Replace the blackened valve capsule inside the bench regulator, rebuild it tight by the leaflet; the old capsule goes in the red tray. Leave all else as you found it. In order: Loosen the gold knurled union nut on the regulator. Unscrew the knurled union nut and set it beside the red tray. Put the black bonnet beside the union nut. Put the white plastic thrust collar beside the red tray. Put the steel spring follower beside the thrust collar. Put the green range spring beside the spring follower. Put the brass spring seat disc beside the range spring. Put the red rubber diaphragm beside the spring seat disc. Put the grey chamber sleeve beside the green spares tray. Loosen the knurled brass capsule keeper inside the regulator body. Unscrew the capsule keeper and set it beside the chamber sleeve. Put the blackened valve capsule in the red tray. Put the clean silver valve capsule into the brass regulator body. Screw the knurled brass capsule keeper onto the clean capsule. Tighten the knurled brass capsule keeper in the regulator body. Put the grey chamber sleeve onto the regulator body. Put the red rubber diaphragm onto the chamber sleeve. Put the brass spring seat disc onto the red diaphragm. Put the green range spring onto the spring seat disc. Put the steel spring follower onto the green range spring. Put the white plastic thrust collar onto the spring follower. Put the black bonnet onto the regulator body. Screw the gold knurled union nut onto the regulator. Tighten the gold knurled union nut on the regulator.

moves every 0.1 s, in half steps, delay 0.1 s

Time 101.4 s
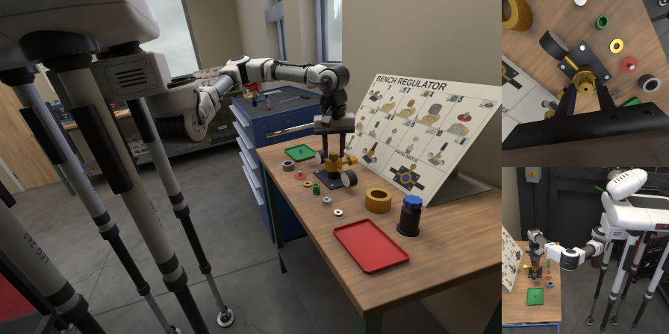C527 R551587418500600500403500526036e486518480

R500500500500606500500e501512501
R500500500500606500500
R500500500500606500500
R500500500500606500500e500516503
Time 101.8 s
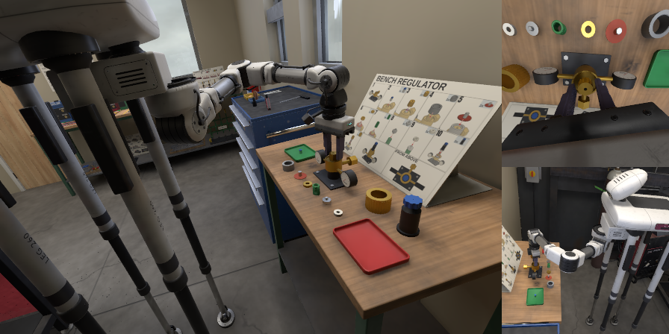C527 R551587418500600500459500591036e486521481

R500500500500606500500
R500500500500606500500e501512501
R500500500500606500500
R500502500500606500500e503514500
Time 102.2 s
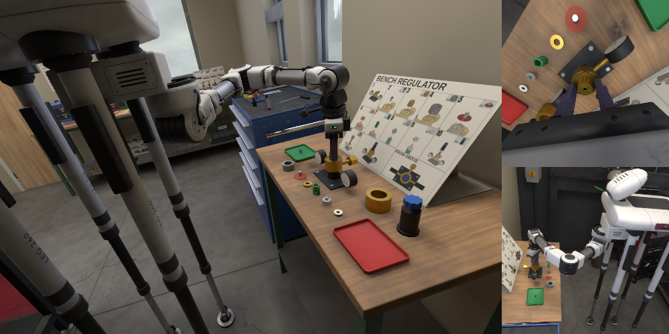C527 R551587418500600500537500593036e486525481

R500502500499606501500
R500500500500606500500e499508501
R500500500500606500500
R500500500500606500500e504512498
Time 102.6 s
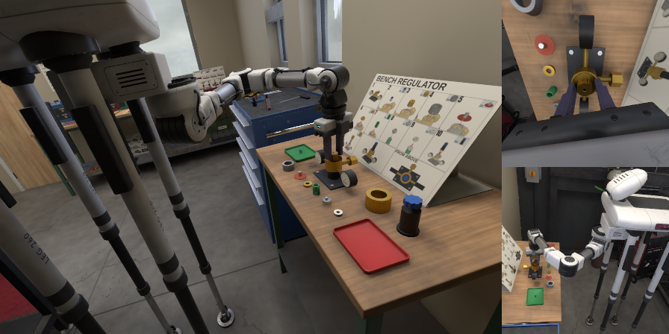C527 R551588418500600500592500538036e486528482

R501500499500606500500
R500500500500606500500e499504501
R500500500500606500500
R500500500500606500500e499506501
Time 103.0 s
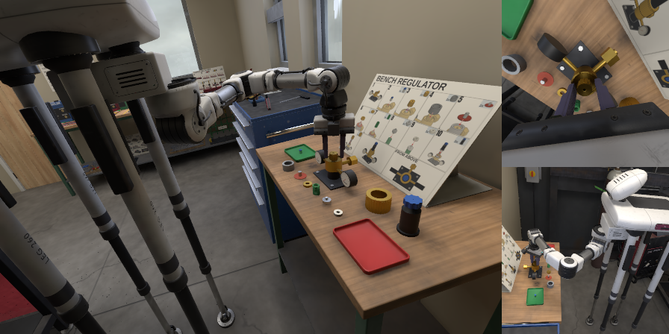C527 R551588418500600500592500460036e486530482

R500500500499606501500
R500502500499606501500e503510500
R500502500500606500500
R499500499500606500500
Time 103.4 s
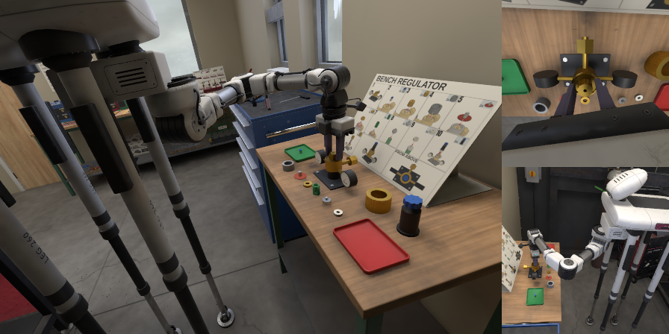C527 R551588418500600500535500406036e487532482

R499502499499606501500e499510501
R501500501500606500500
R501498501499598499500e496502502
R500498500500562500500
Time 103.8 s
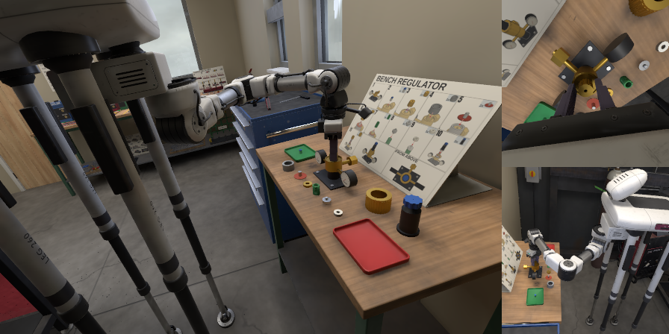C527 R551588418500600500458500409036e487535482

R499500501500522500500
hold
R500500500500500500465
hold
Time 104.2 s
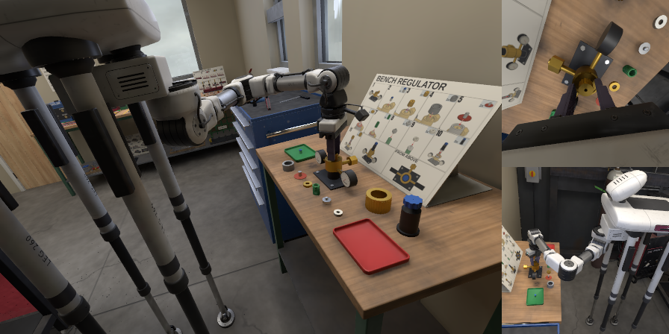C527 R551588418500600500442500419036e486534482

hold
hold
hold
hold
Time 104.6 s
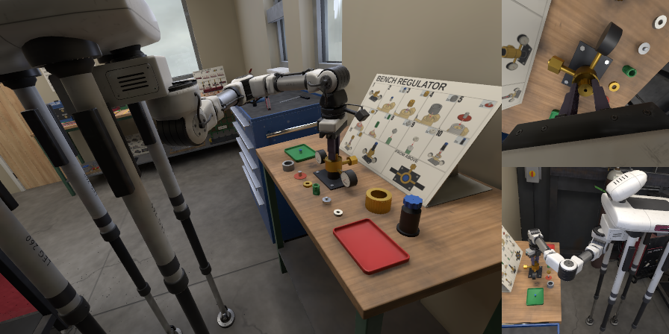C527 R551588417500600500442500419025e487534482

R500502500500492500500
R500500500500456500500
R500500500500416500500
R500500500500398500500e500490500
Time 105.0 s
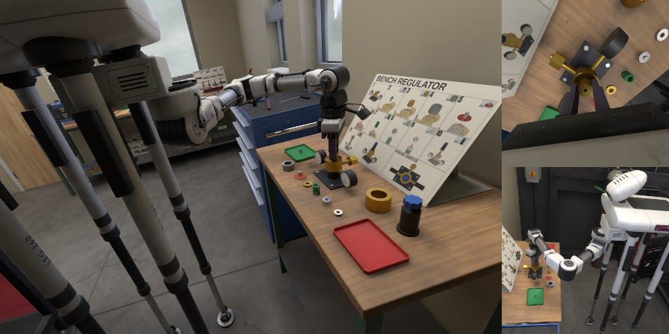C527 R551588418500600500462500408025e487534482

R500500500500394500500
R500500500500394500500e501492499
R500500500500394500500
R500500500500394500500e497490500
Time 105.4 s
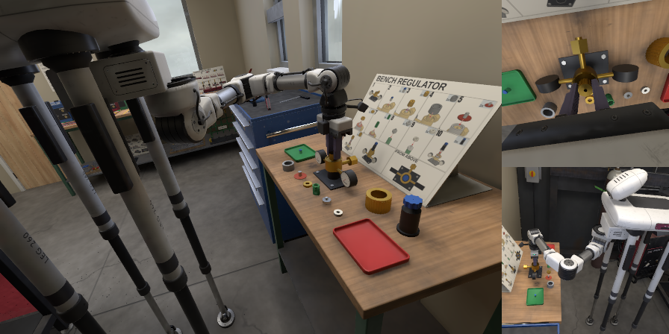C527 R551588418500600500539500408025e486533482

R500500500500394500500
R501500499500394500500e503488497
R501500499501396501500
R501500499500396500500e503488497
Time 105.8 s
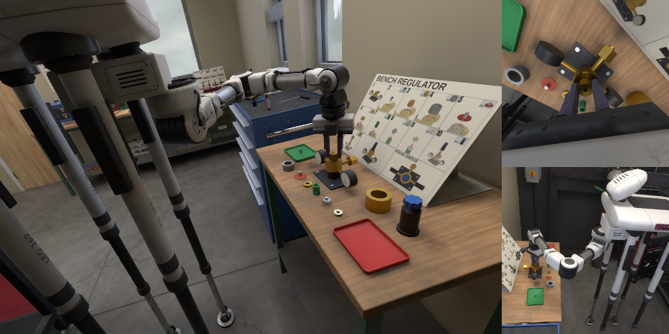C527 R551588418500600499593500464025e486531482

R501500499500394500500
R501500499501394501500e501486499
R503500497501394501500
R503500497500394500500e504486496
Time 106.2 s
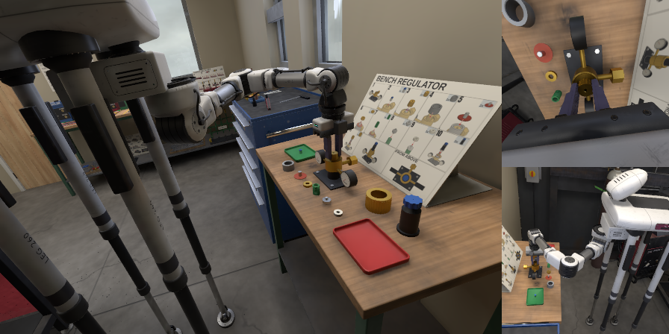C527 R551588418500600500595500532025e486529482

R504498498501394499500
R504498498501394499500e499482499
R504496498501394499500
R503496500501394499500e499482499
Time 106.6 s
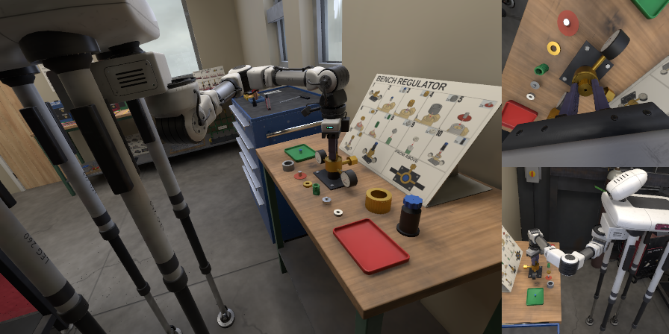C527 R550587418500600500534500594025e486526481

R503496500499402499500
R503496500499438499500
hold
hold
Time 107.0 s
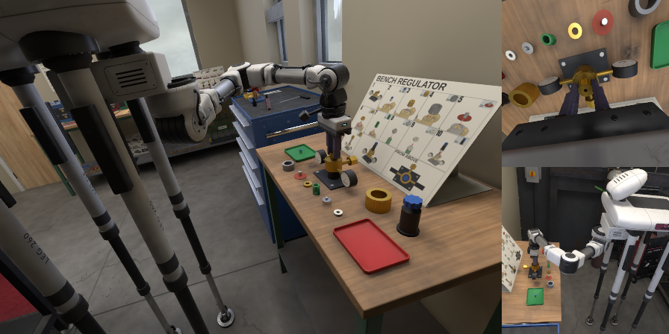C527 R551587418500600500477500597025e486523481

R500500500
R500496500
R500474500
R496454504e490470499
R475464531
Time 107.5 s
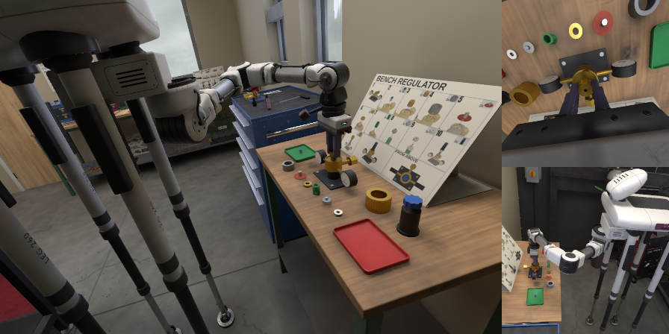C527 R551584418500600500477500597025e485522481

R449486559
R435510576
R432524579e397516531
R433532577e399516523
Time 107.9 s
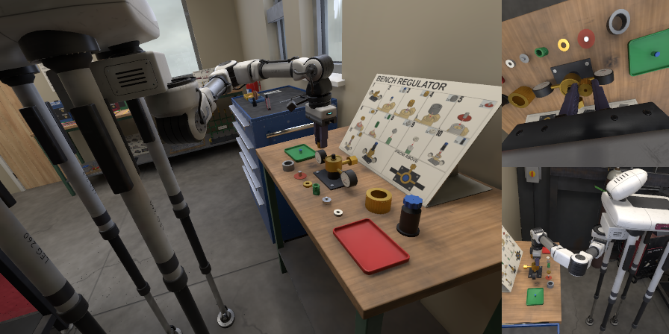C527 R542581429501600500477501597025e471521486

R435536576e399520517
R436540574e399524511
R436544574e400524504
R439548571e405522498
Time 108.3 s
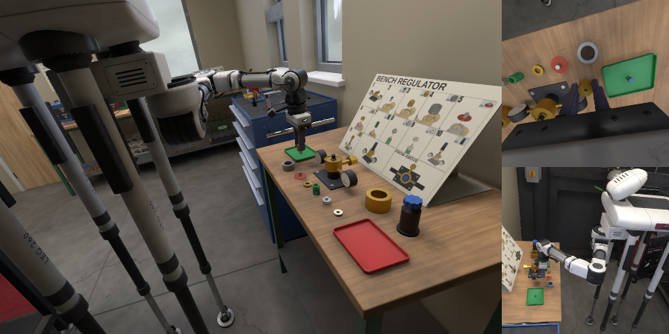C527 R527589445500600500477500597025e448525490

R443552567
R455554553
R468552536
R484540518
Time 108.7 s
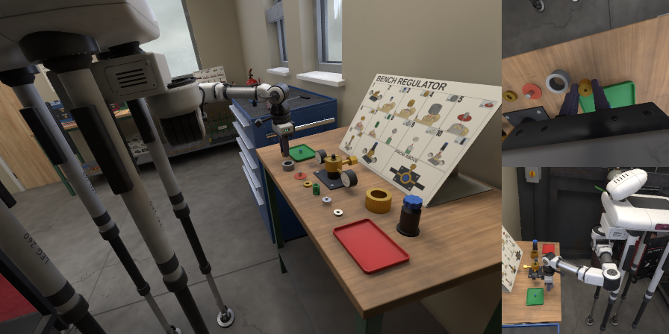C527 R515600460500600500477501597025e430532489

R495526506
R500512500
hold
hold
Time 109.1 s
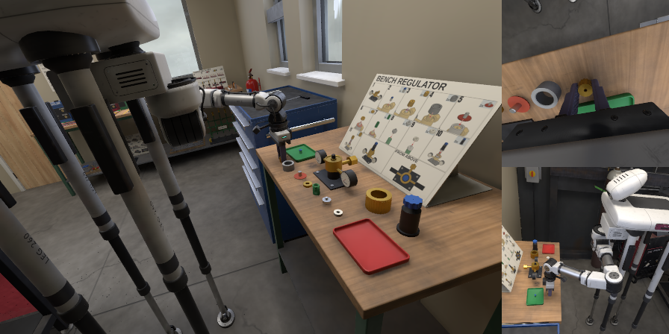C527 R513606462500600500477500597025e427535489

R500502500500500500515
hold
hold
hold
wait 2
